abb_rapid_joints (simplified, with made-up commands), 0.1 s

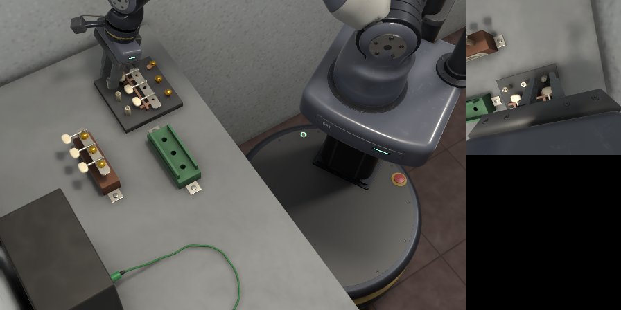R joints 70 51 85 23 32 -60, 289 -484 47, 28 -16 -95, -48 -88 0, 27. Torso joints 534. Camera 904 104 1116, -46 -22 -86, -48 88 4
MoveAbsJ [69.7,51.3,84.6,23.5,31.8,-59.8], v10, fine, tool0;
g_MoveTo 26.6;
Set_torso [534.1];

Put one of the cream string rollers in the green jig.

MoveAbsJ [69.7,51.9,84.2,23.7,31.6,-60.0], v40, fine, tool0;
